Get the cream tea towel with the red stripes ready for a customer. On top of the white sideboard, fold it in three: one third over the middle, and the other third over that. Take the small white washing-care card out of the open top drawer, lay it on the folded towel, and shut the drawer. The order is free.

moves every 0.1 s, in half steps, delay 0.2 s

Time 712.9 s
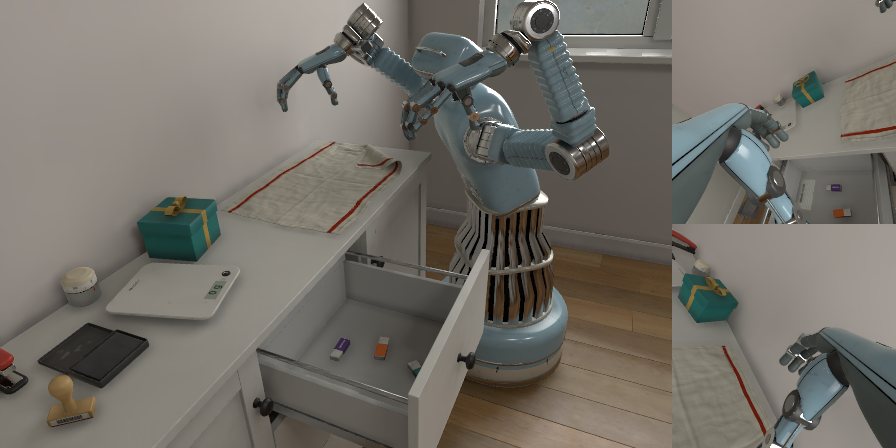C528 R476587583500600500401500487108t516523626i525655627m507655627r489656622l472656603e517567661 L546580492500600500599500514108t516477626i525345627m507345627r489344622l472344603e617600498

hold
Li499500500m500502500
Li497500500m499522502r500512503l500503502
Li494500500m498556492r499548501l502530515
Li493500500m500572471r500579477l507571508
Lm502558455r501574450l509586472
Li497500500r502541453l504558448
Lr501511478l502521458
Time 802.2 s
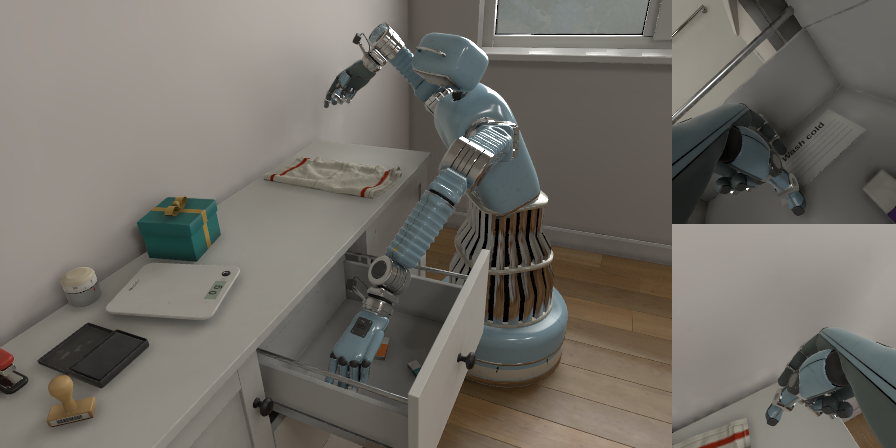C528 R488604645451565442450534580014t517562627i516616628m507570582r491563571l479561563e536572712 L491697440499600498556502583034t516451628i516370626m507431581r491437572l479439562e562606504

Lt499495500i500506501
Lt499495500i500506501
Lt499500500i500506501
Lt500501500i501506501
Li501506501
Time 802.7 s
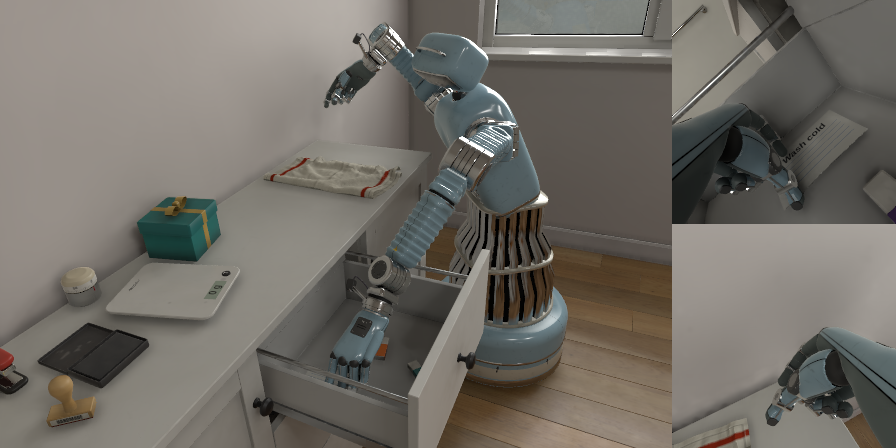C528 R488604645451565442450534580014t517562627i516616628m507570582r491563571l479561563e536572712 L491697440499600498556502583027t516446628i516374626m507431581r491437572l479439562e562606504

hold
Li500506501
Li500506501
Li500506501
hold
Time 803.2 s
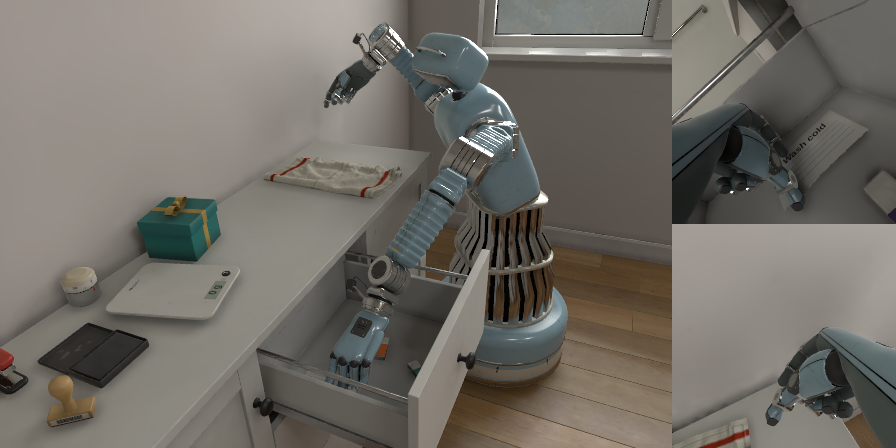C528 R488604645451565442450534580014t517562627i516616628m507570582r491563571l479561563e536572712 L491697440499600498556502583027t517447628i516375626m507431581r491437572l479439562e562606504

hold
Li501506501
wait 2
Lt500499500i501503501
Lt500496500i501506501m501501498r499500497l501500499
Lm501501496l501500497
Lr500500496
Lt499497500i500507501m500501496r500500496l500500497
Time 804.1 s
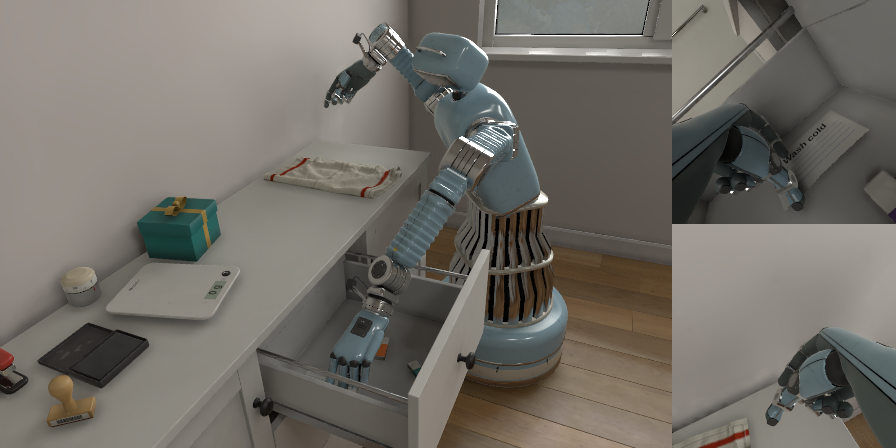C528 R488604645451565442450534580014t517562627i516616628m507570582r491563571l479561563e536572712 L491697440499600498556502583026t517447628i516377626m507431581r491437572l480439562e562606504

Lt499496500i500507501m500501496l500500497
Lt499496500i500508501m500501496r500500497
Lt499495500i501508500m500501496r500500497l501500498
Lt499494500i501509500r500499497l501500498
Lt499494499i501509500m501501496r499499497l501500498
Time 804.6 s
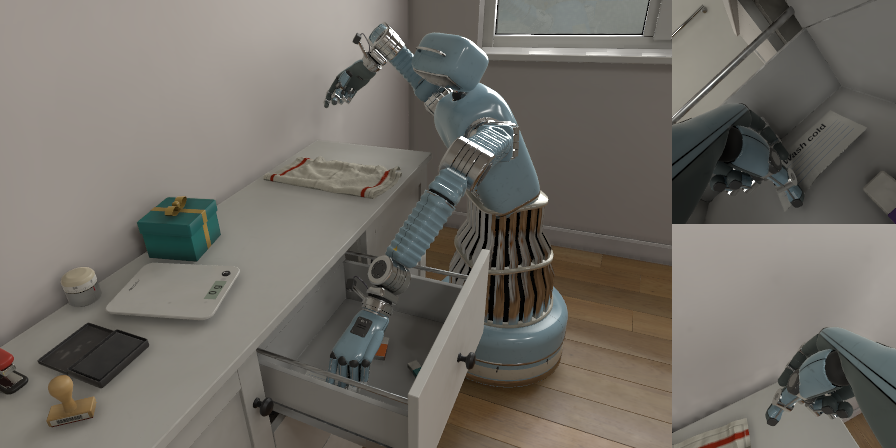C528 R488604645451565442450534580014t517562627i516616628m507570582r491563571l479561563e536572712 L491697440499600498556502583021t517443628i516381627m507430579r491438566l479439557e562606504

Lt500493499i501509500m501501496r499499497l501500498
Lt500493499i501509500l500500498
Lt499491499i501509500m500501496r500499497l500500498
Lt499493499m500501496
Lt499497500i500503501m500501496r500499499
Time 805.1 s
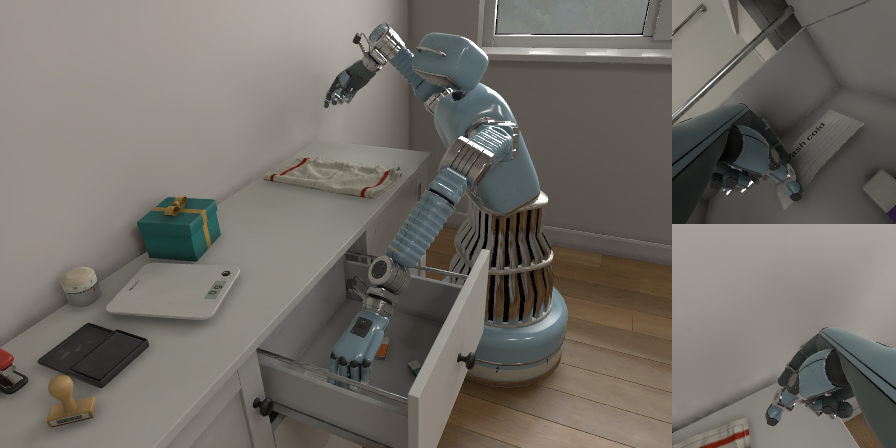C528 R488604645451565442450534580014t517562627i516616628m507570582r491563571l479561563e536572712 L491697440499600499556502583010t518437627i517389626m507430577r490437562l479438554e562606504

Lt499500500i500502501r499499502l501500502
Lm501502497r499500503l501500503
Lm501502498r500500503
hold
hold
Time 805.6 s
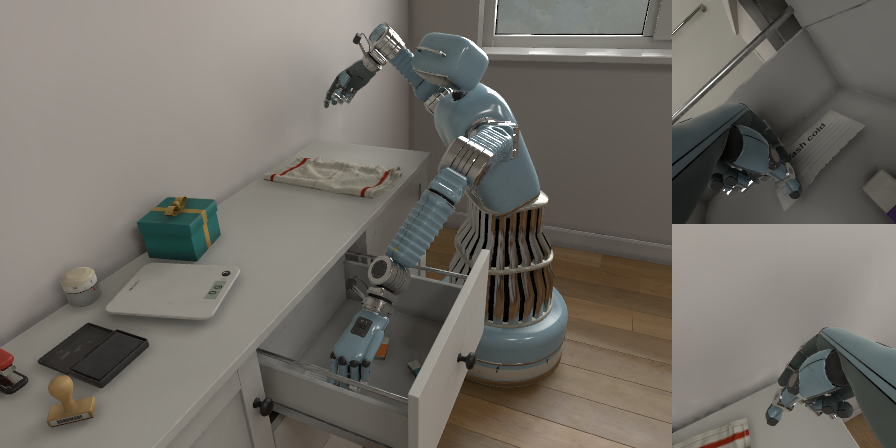C528 R488604645451565442450534580014t517562627i516616628m507570582r491563571l479561563e536572712 L491697440499600499556502583008t517435627i517390626m506430576r490437563l479438555e562605504

Lm501502498r500500501l501501501
hold
hold
hold
hold
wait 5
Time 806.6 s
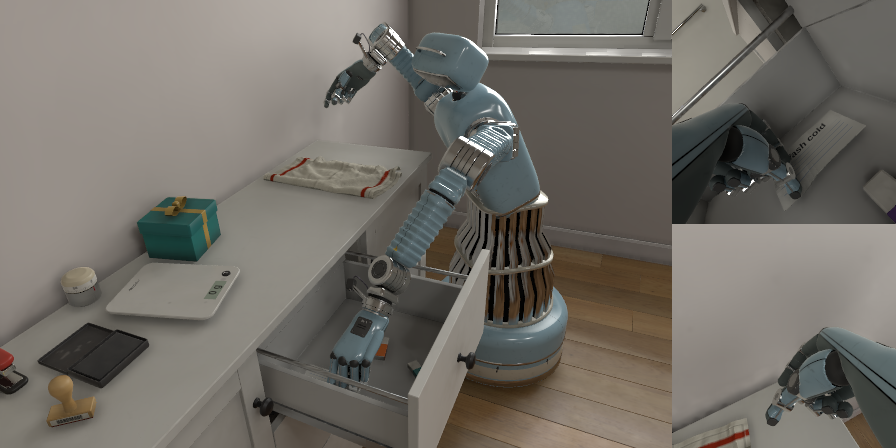C528 R488604645451565442450534580014t517562627i516616628m507570582r491563571l479561563e536572712 L491697440499600499556502583008t518435627i517390626m507431576r491437565l479439557e562605504

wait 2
L502506501
L502504501
L503502503m501501499
L503498503t498494499i500506500
L502494501t498493499i500507500m501501498
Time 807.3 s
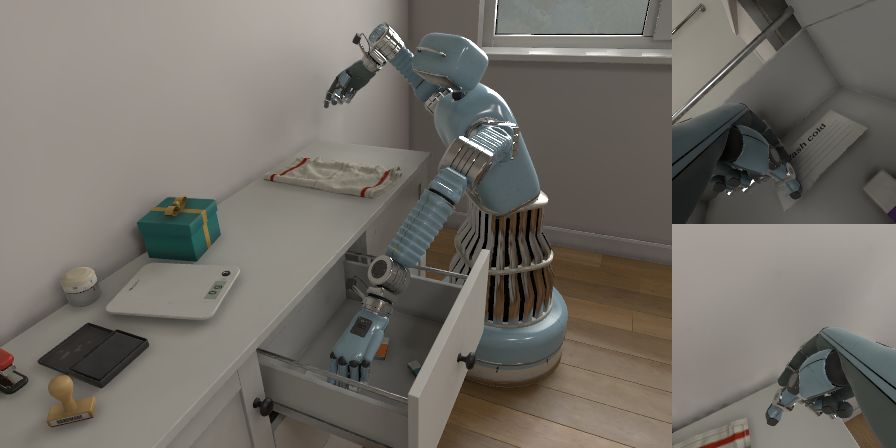C528 R488604644451565442450534580014t517562627i516616628m507570582r491563571l479561563e536572712 L491697440499600499556501583008t518435627i517390626m507431576r491437565l479439557e562605504

L502490499t498493499i500506500m501501497
L500488500t498493499i500506499r499500499l501499499
L500486500t498499502i500504501m500501506r500500507l501500506
L501490502t498497500i501504501
Li500504501
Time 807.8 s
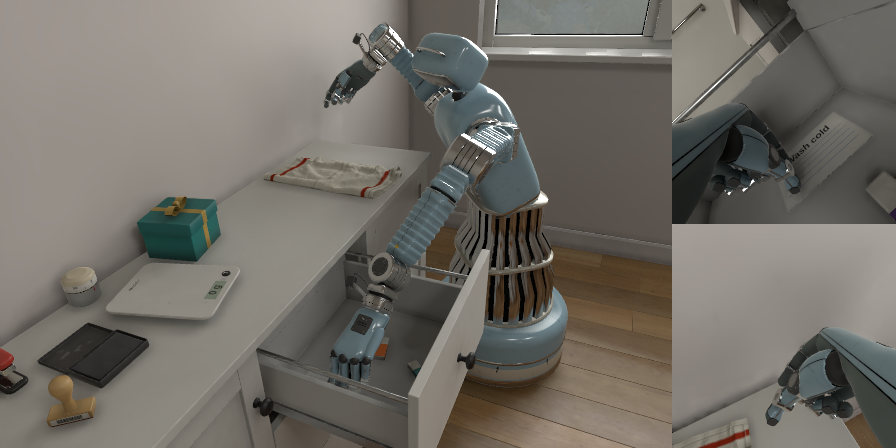C528 R488604644451565442450534580014t517562627i516616628m507570582r491563571l479561563e536572712 L491695440500600499556501583000t519429627i517397627m507430576r491437565l479439557e563604504

Lt497496499i500505500
Lt497500500i500505500
Li501506500
Lt498499499i500499499
Lt498505501i499486499
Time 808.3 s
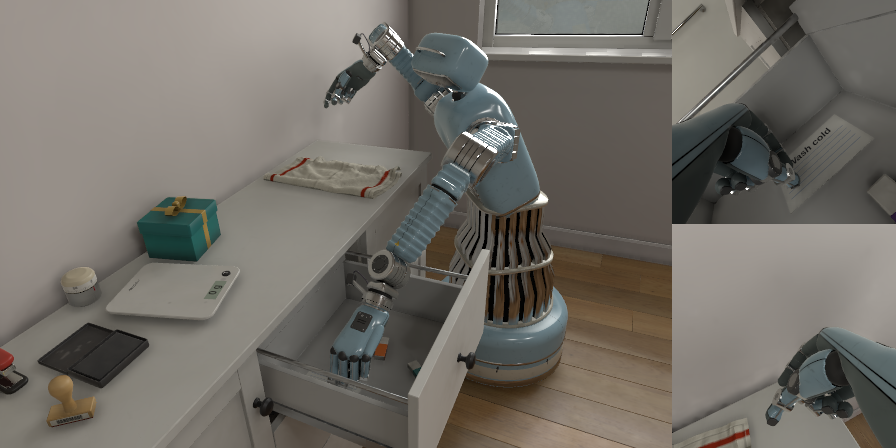C528 R488604644451565442450534580014t517562627i516616628m507570582r491563571l479561563e536572712 L491694440500600499556501583000t519424627i517400628m506433580r491437572l479440563e564603504

Lt498516501i499474499
Lt498526502i499471500
L501500502500498500500t498524500
L501502502
hold
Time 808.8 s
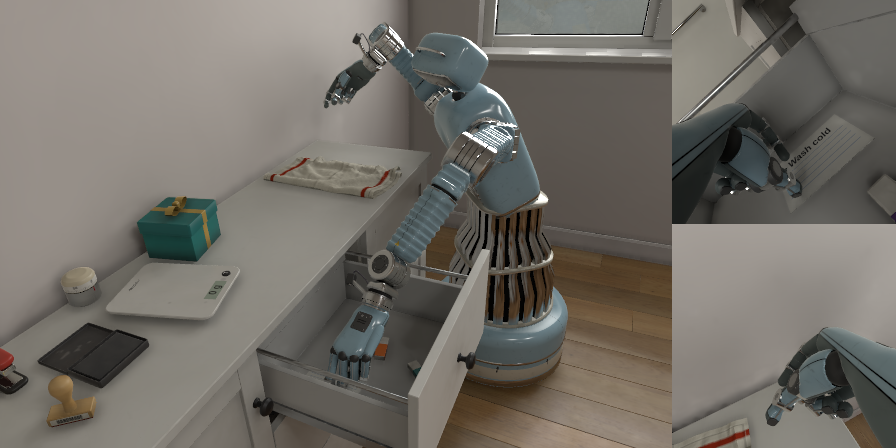C528 R488604644451565442450534580014t517562627i516616628m507570582r491563571l479561563e536572712 L491694440500600499556501583010t517433628i517382628m507432582r491437572l479439563e564603504

Lt500501499
L501500502500498500500
L501502502
hold
hold
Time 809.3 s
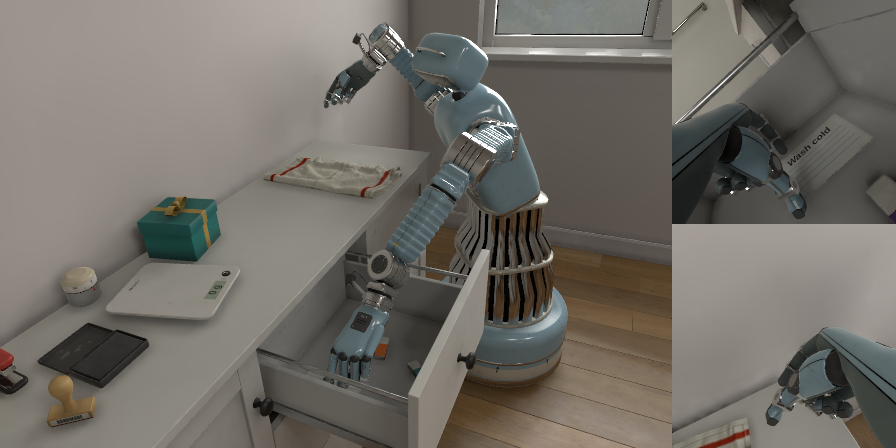C528 R488604644451565442450534580014t517562627i516616628m507570582r491563571l479561563e536572712 L491694440500600499555501584037t516454628i516368627m507431582r491437572l479439563e563603504

L502500501500498500500
L502502501
hold
L500502500
L501502502500498500500
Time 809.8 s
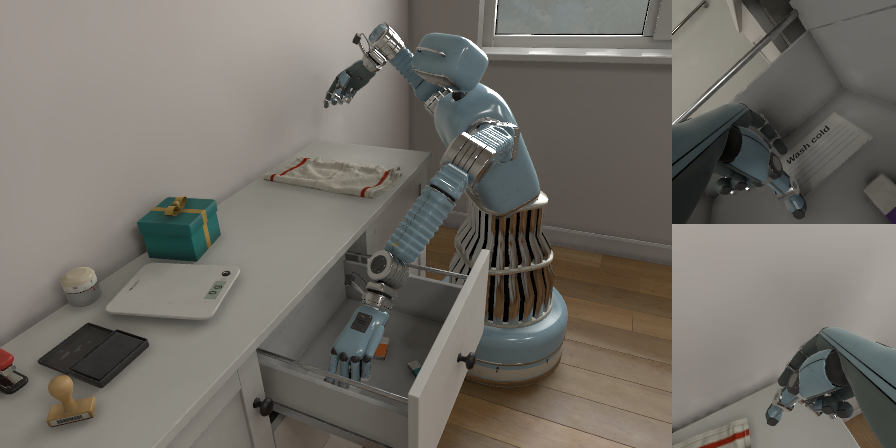C528 R488604644451565442450534580014t517562627i516616628m507570582r491563571l479561563e536572712 L492695441500600499554501584038t516454628i516368627m507431582r491437572l479439563e563603504

hold
L501502502
L502506499
L502512499
L500512500
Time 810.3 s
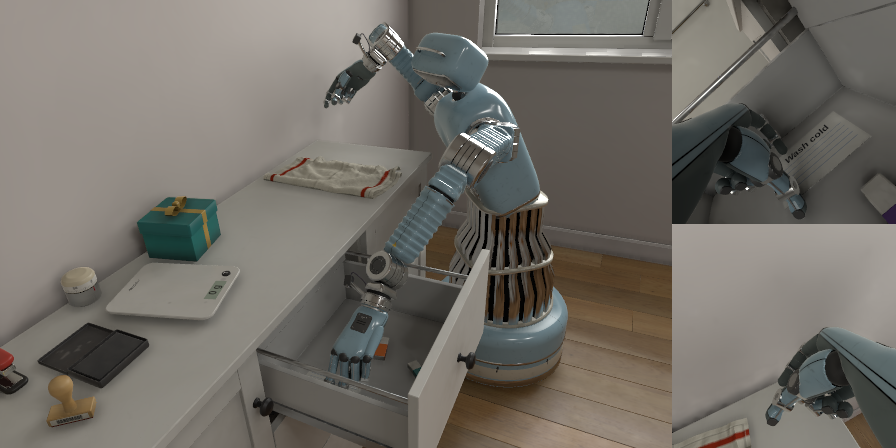C528 R488604644451565442450534580014t517562627i516616628m507570582r491563571l479561563e536572712 L492696441500600499553501585038t516454628i516368627m507431582r491437572l479439563e562604504

L501512502
L502512501
hold
L502510501502498499500t500500499
hold
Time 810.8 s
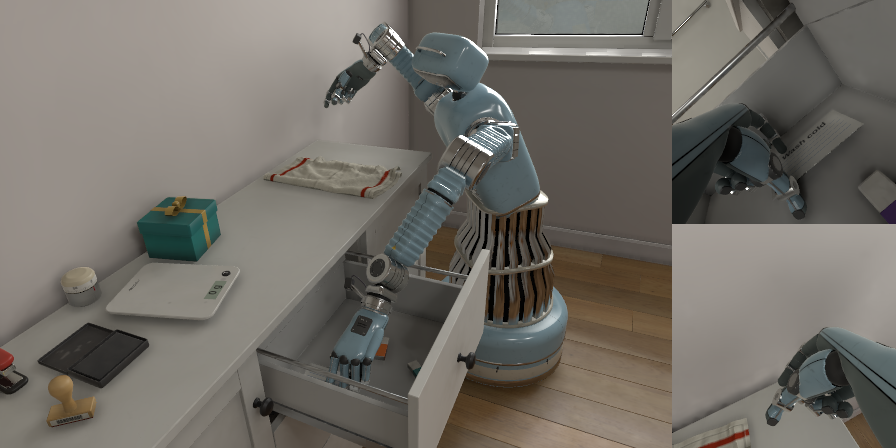C528 R488604645451565442450534580014t517562627i516616628m507570582r491563571l479561563e536572712 L491697441499600498553502585039t516454628i516367627m507431582r491437572l479439563e562605504

L502510501i500502501
hold
hold
Li500503502
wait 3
Lt501502500i501503501
hold
hold
Lt500501500
hold
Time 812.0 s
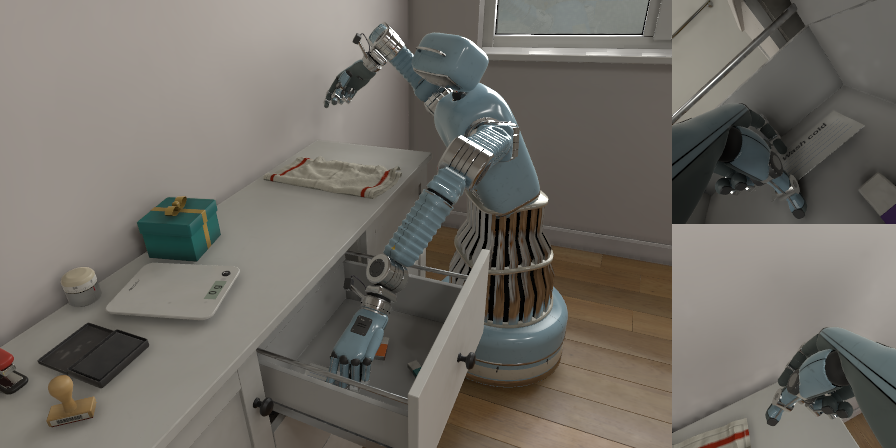C528 R488604645451565442450534580014t517562627i516616628m507570582r491563571l479561563e536572712 L491697441499600498552502585038t516454628i516367628m507431582r491437572l479439563e561605504

hold
hold
Lt499500500i500503501
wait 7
Lt500500499
hold
hold
hold
hold
hold
hold
Lt499503499i501503500
hold
hold
Lt500495500i500507501
Li500506501
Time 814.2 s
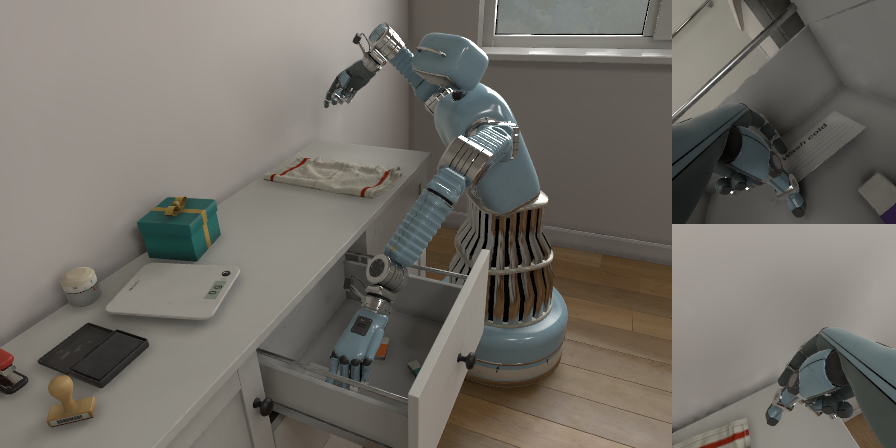C528 R488604645451565442450534580014t517562627i516616628m507570582r491563571l479561563e536572712 L491697441499600498552502585037t516453628i516368627m507431582r491437572l479439563e561605504

Lt499500500
Lt500501500
Li500506501
Li500501501
Lt500496500i500506501m500500498r500500499l501500499
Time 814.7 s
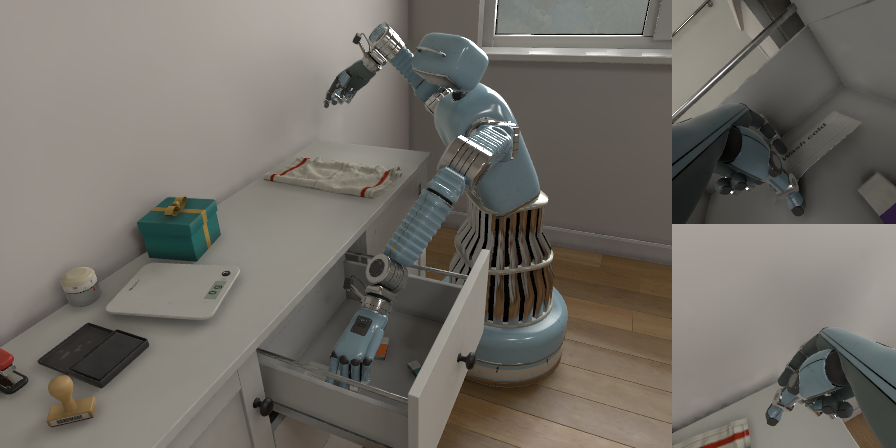C528 R488604645451565442450534580014t517562627i516616628m507570582r491563571l479561563e536572712 L491697441499600498552502585035t516452628i516369627m507431582r491437572l479439563e561605504

Lm500501496r500500497l501500497
Lr500500496
Lt500497500i501507501m501501496r499500496l501500497
Lm501501496l500500497
hold
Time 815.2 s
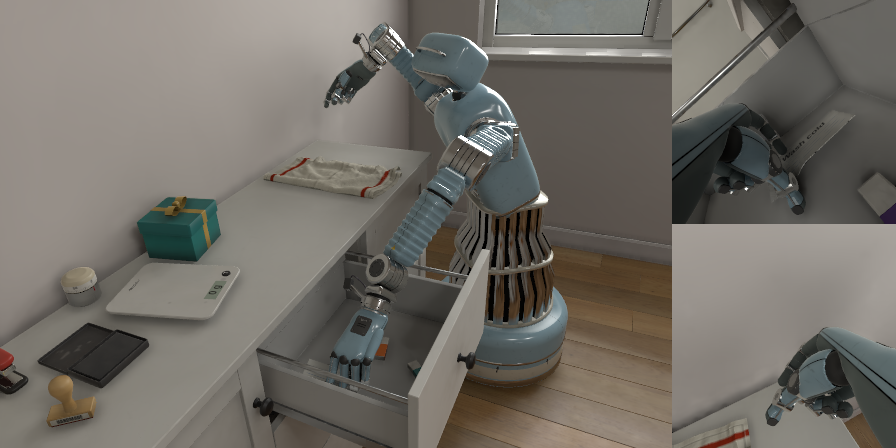C528 R488604645451565442450534580014t517562627i516616628m507570582r491563571l479561563e536572712 L491697441499600498552502585033t516450628i516369627m507431580r491437569l480439561e561605504

hold
hold
hold
hold
hold
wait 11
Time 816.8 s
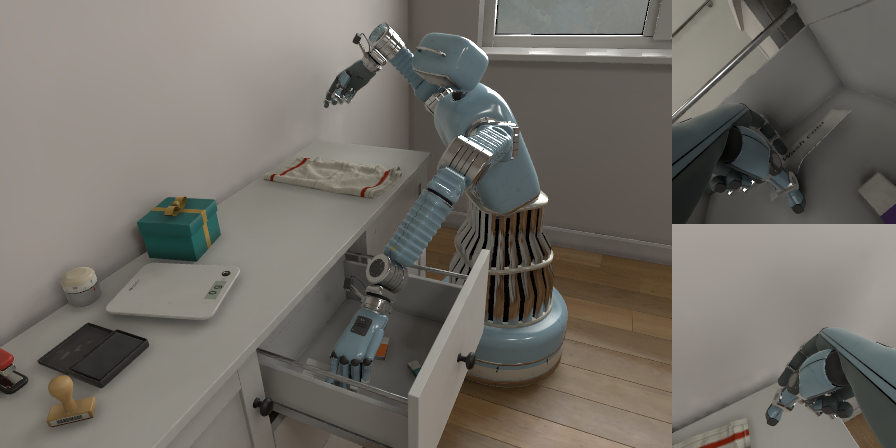C528 R488604645451565442450534580014t517562627i516616628m507570582r491563571l479561563e536572712 L491697441499600498552502585032t517450628i516369627m507431580r490437567l479439558e561605504

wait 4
L500500500500500500500
hold
Lt499497500i500506500m500501496r500500499
Lt499496500
L500500500500500500500i500505500
Lt499496500i500505501
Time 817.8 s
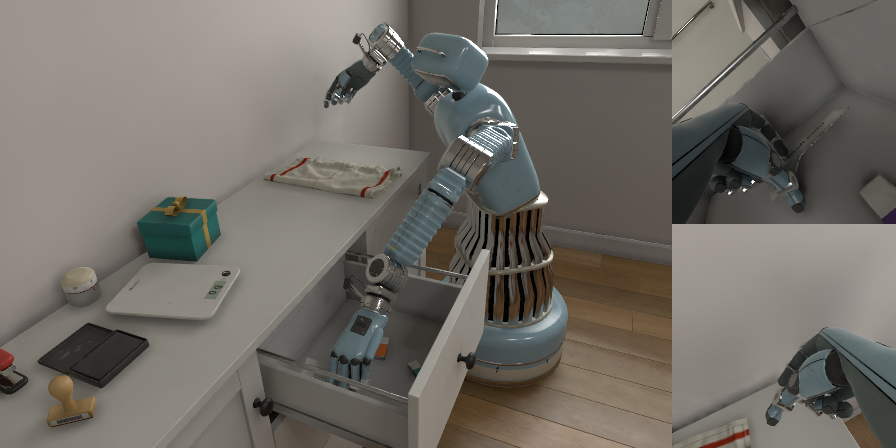C528 R488604644451565442450534580014t517562627i516616628m507570582r491563571l479561563e536572712 L491697440498600498552503585030t517449628i516373627m507431579r490437566l479439558e562605504

Lt499496500i500505501m501501496
hold
hold
Lm500501497r500499500
Lt499499500i500502500m500501499r500499502l501500502
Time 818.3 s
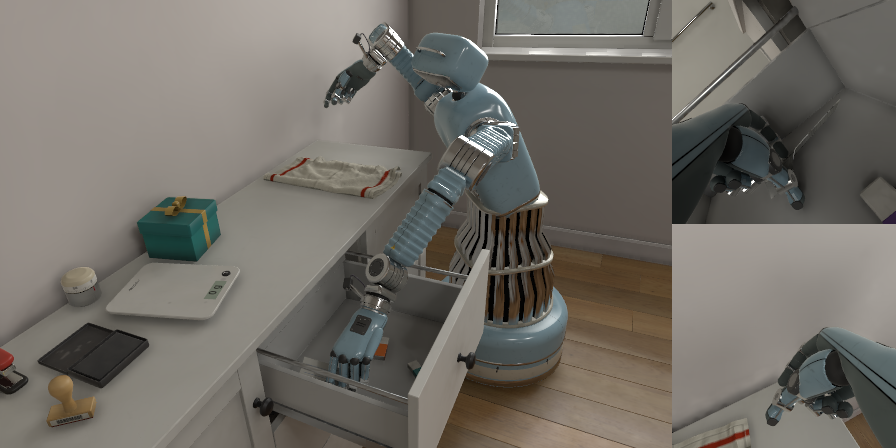C528 R488604644451565442450534580014t517562627i516616628m507570582r491563571l479561563e536572712 L491696440498600497552503585025t517446628i516376627m507431578r491438566l479439558e562605504

Lm500500503r500499505l501500505
Lt499496500i501506500m501501500r500500502l501500502
Lt499494500i501510500m501501496r500500497l501500497
Lt499493500l501500496
Lt499492499i501512499r499500496l501500496
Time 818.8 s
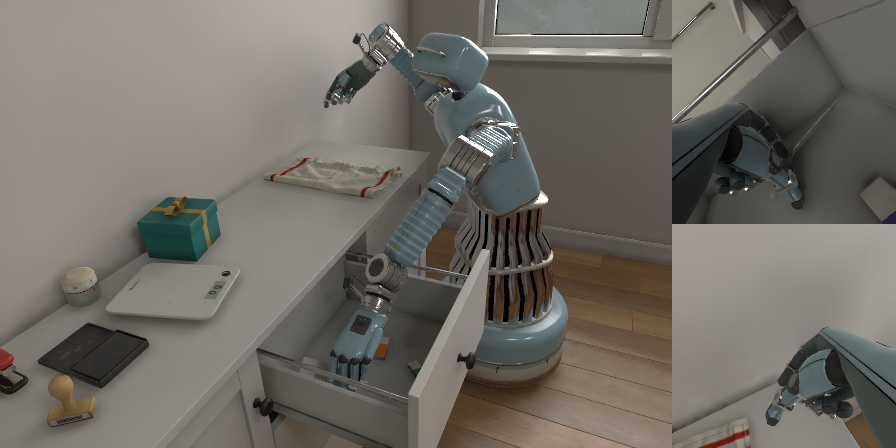C528 R488604644451565442450534580014t517562627i516616628m507570582r491563571l479561563e536572712 L491696440498600497552503585024t517445628i516377627m507431580r491437569l479439561e562605504

Li501508500m500501496r499500496l501500497
Li501507500l501500497
Lt499495500i501507500m500501496r500500496l500500497
Lt499492499i500508499m501501496r500500496l500500497
Li500506500m501501496l500499497
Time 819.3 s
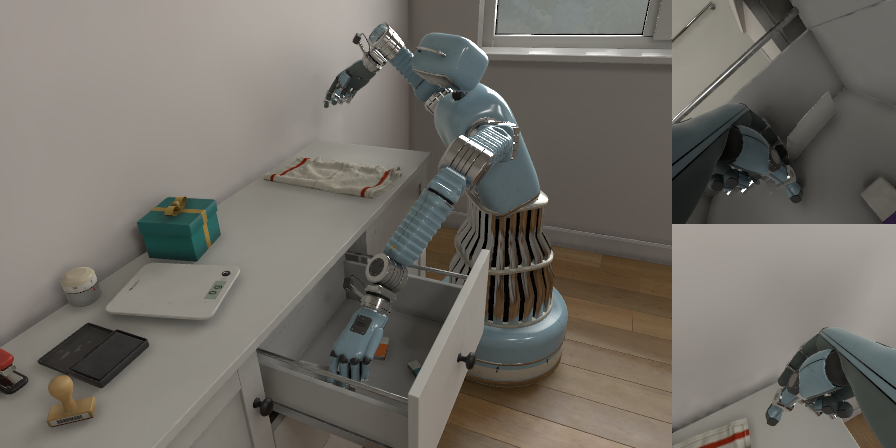C528 R488604644451565442450534580014t517562627i516616628m507570582r491563571l479561563e536572712 L491696440498600497552504585014t517439628i517386627m506430577r491438563l479439555e562605504

Li500502501r499499498
Lt499493499i500505501m500501496r499498499l500499498
Lt499495499i500504500l501500500
Lt499496499i500503500r500499502l501500502
Lt499498499m501502497r500500504l502501503
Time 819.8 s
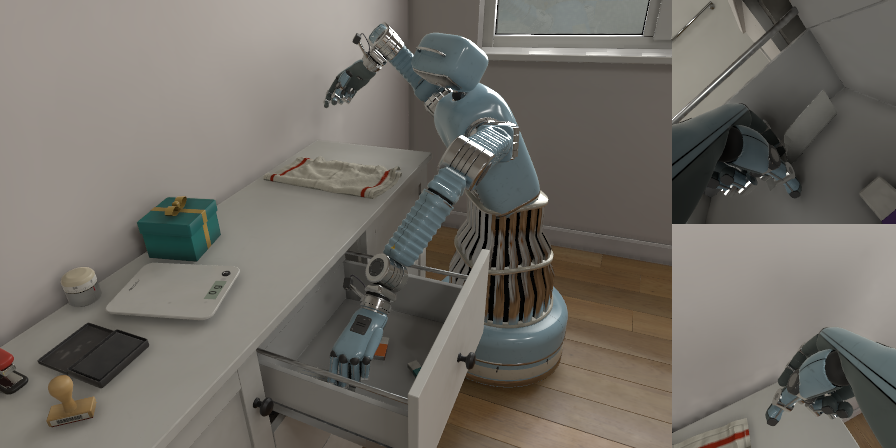C528 R488604645451565442450534580014t517562627i516616628m507570582r491563571l479561563e536572712 L491696440498600497552503585007t518433627i517390627m506429576r490437559l478438551e562605504

L505510503503500497500t499496499i501505499m501503499r500500505l501501504
L510524505507502494500t499492499i501509499m501502498r500500502
L512528507507502494500t499488498i501513498m501501497r500499499l501500499
R499500498 Lm501501496r500499497l501499497
L508526506t499490498r500500497
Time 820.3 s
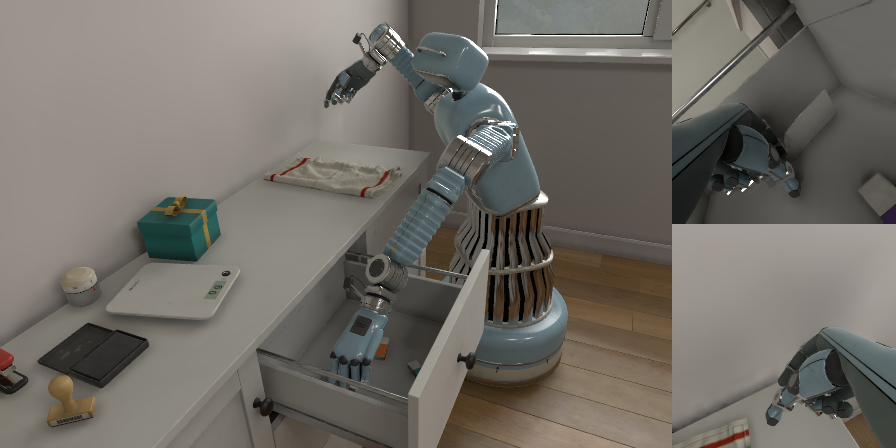C528 R488604645451564442450534580014t517562627i516616628m507570582r491563571l479561563e536572712 L491697441499600499553501585006t517432627i517390625m507430575r491437563l479439556e561605505

Lt499494499i502509501m500501496r499499497l500499497
Lt499494499i502509501
Lr499499498
L508524506i501510501m501501496
hold
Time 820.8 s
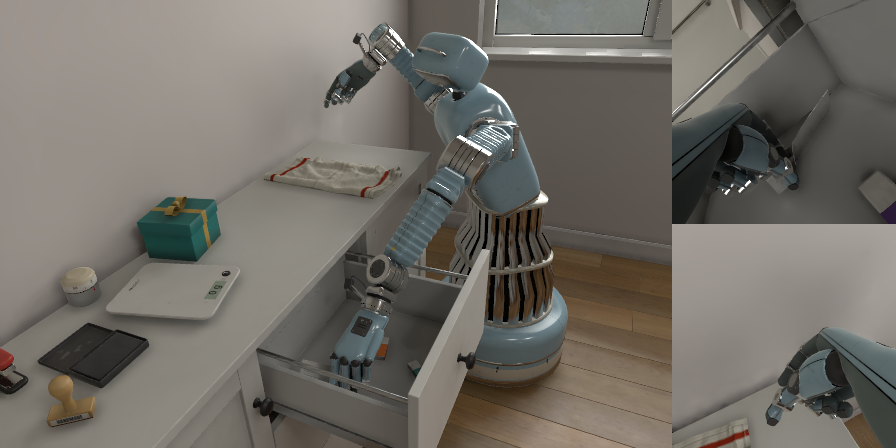C528 R488604645451564442450534580014t517562627i516616628m507570582r491563571l479561563e536572712 L491698441499600499552501585000t518425626i517393624m506429574r490436559l478437552e561605505

hold
hold
Lt498497499i501511500m500500496
Lt498494497m500501497
hold
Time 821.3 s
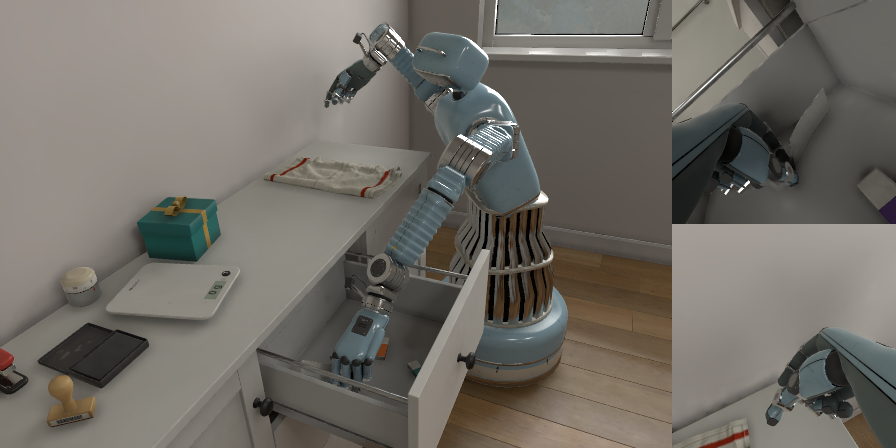C528 R489604645451564442450534580014t517562627i516616628m507570582r491563571l479561563e536572712 L492697441499600500552500585000t519422626i517398624m507429570r490436558l478437551e561605505

hold
L507520502
L507516502m500502498
L505512503
L505508503
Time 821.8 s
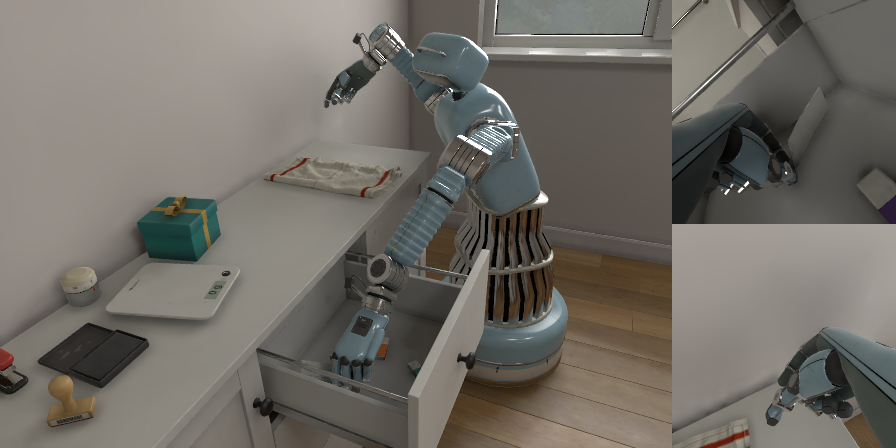C528 R488604645451564442450534580014t517562627i516616628m507570582r491563571l479561563e536572712 L492698441500600500553500585000t518421625i518402624m507430568r490436558l478437551e561605505

L505504503
L505498503
L504494501t499493499i501507500
L502488501t499492498
L502482501
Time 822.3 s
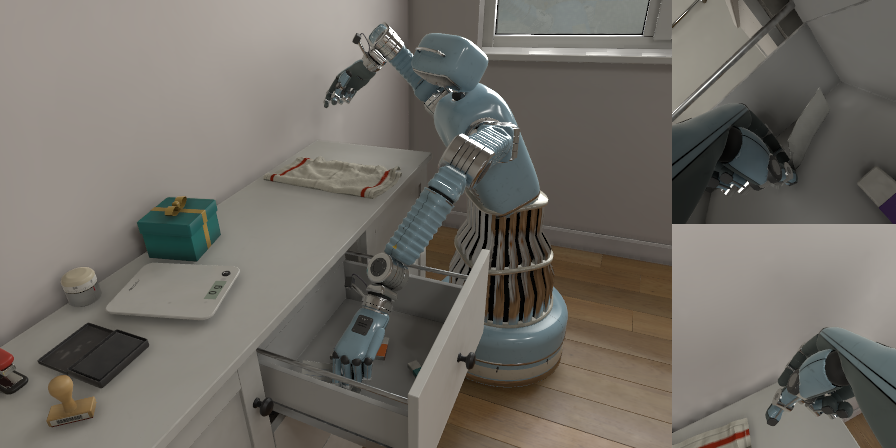C528 R488604644451565442450534580014t517562627i516616628m507570582r491563571l479561563e536572712 L492697441501600501553499585000t518421625i518404625m507431568r490436558l478437551e562604504

L501478502t499491497i501507499
L500478500i501507498
L500480500
L500488500
L502496501
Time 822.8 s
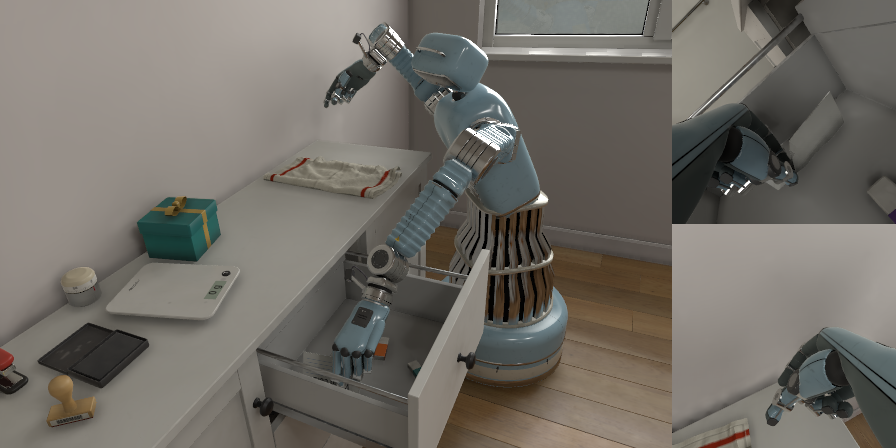C528 R488604644451565442450534580014t517562627i516616628m507570582r491563571l479561563e536572712 L493692441501600501553499585000t518421626i518405626m507429567r490436558l478437551e565601504

hold
hold
L504488499499500502500
L510472499497500503500
L519448501491500505500
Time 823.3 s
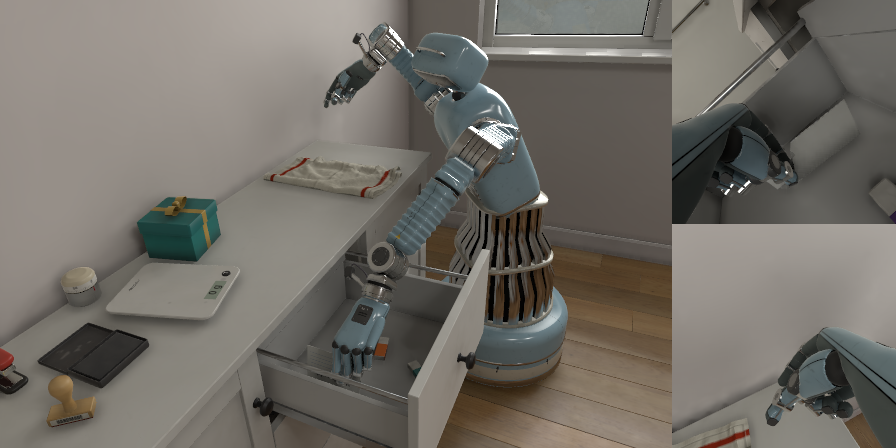C528 R488604644451565442450534580014t517562627i516616628m507570582r491563571l479561563e536572712 L493690442501600501553499585000t518421626i518405626m507429567r490436558l478437551e566600503

L525428501488502508500
L528412504486502510500
L529404508484502511500
L527398513486504510500e605574475
L525394515490504507500e574550490
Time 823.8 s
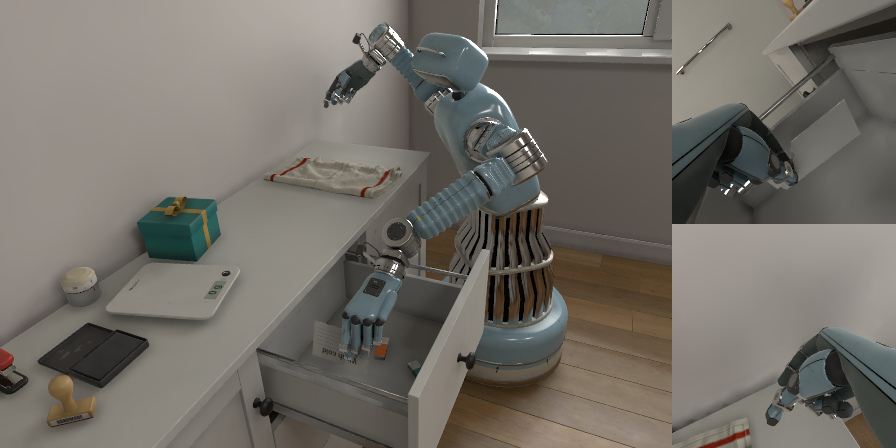C528 R488604644451565442450534580014t517562627i516616628m507570582r491563571l479561563e536572712 L498672442494599491553511584000t518421626i518405626m507429567r490436558l478437551e586600497

L522390518493502504500e549530498
L518390524497502503500e529518500
L514392527496502501500e519508501
L513396530496504501500e506502500
L504410543498510499500e498494501
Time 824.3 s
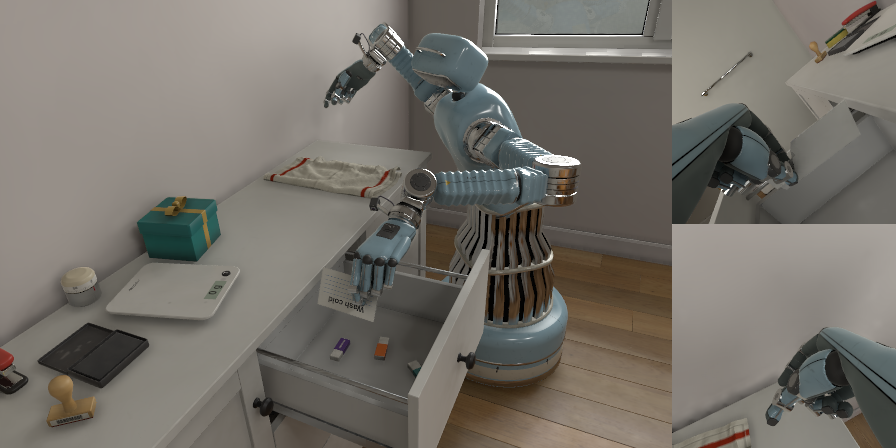C528 R488604644451565442450534580014t517562627i516616628m507570582r491563571l479561563e536572712 L503646446488598484554520582000t518421626i518405626m507429567r490436558l478437551e605613493

L496430556499514498500
L484450574503520495500
L474468589505526494500
L469480599504530493500
L468484603506532492500
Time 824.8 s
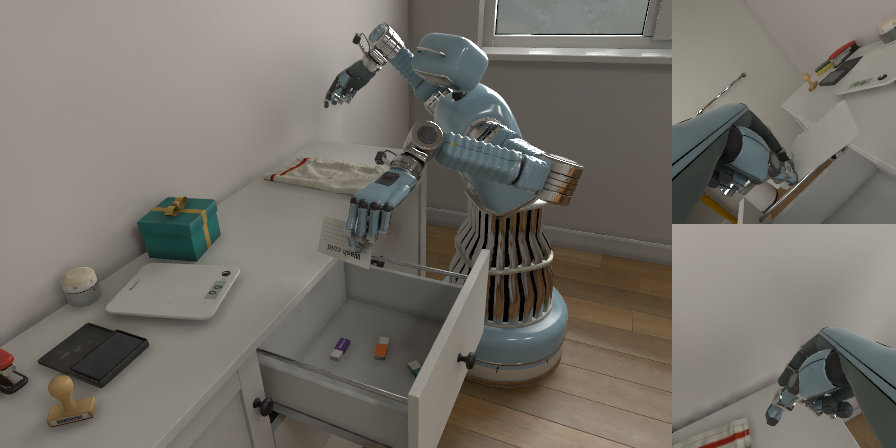C528 R488604644451565442450534580014t517562627i516616628m507570582r491563571l479561563e536572712 L502624461487598484565520574000t518421626i518405626m507429567r490436558l478437551e605613493

L467486606508532491500t500492497
L465488606506532492500
L464488605506532492500
L466488604508532493500
L469490605507532494500
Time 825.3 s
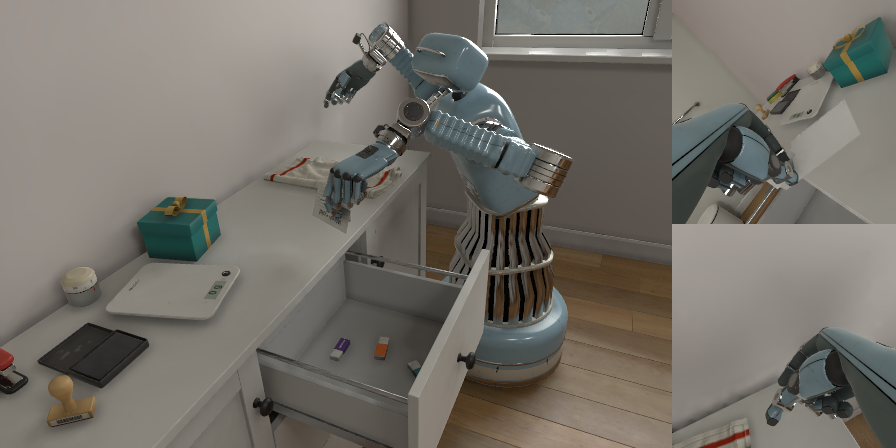C528 R488604644451565442450534580014t517562627i516616628m507570582r491563571l479561563e536572712 L494620487490599491583513555000t518421626i518405626m507429567r490436558l478437551e599607494

L473494604505534494500
L476500601504534499500
L480504600504534501500
L484508599502534501500
L486508598501536504500
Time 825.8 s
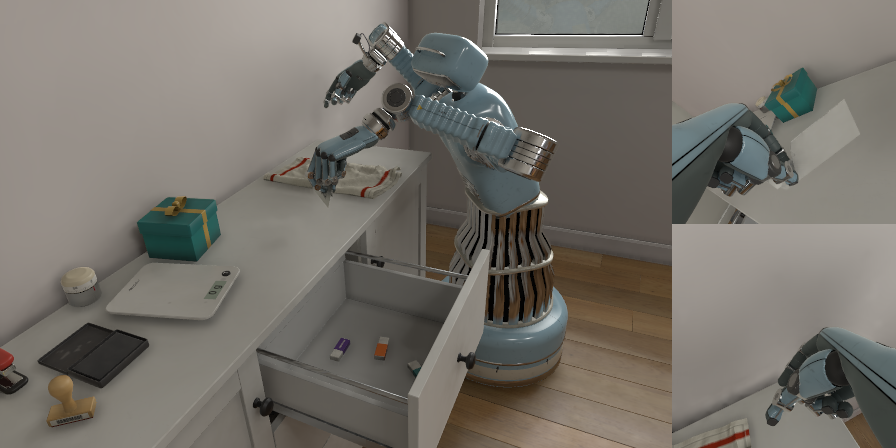C528 R488604644451565442450534580014t517562627i516616628m507570582r491563571l479561563e536572712 L486619518494600498597506525000t518421626i518405626m507429567r490436558l478437551e591599496

L487510598501536504500
L487510598503536503500
L487510598504536505500
L486510598502534506500e469482514
L486512598501534504500e463480517
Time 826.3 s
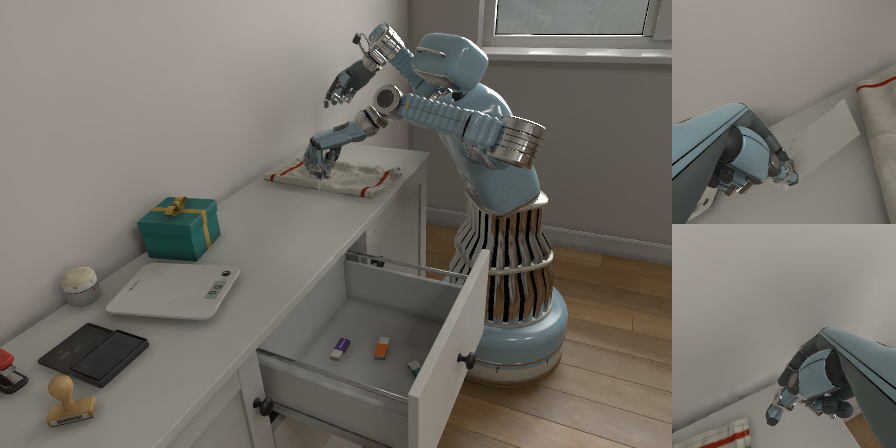C528 R488604644451565442450534580014t517562627i516616628m507570582r491563571l479561563e536572712 L482621545492600501599509492000t518421626i518405626m507429567r490436558l478437551e586593499

L486514598503536503500
L487510598504536505500
L488512593501534504500
L490516578501528504500
L494520558504522505500
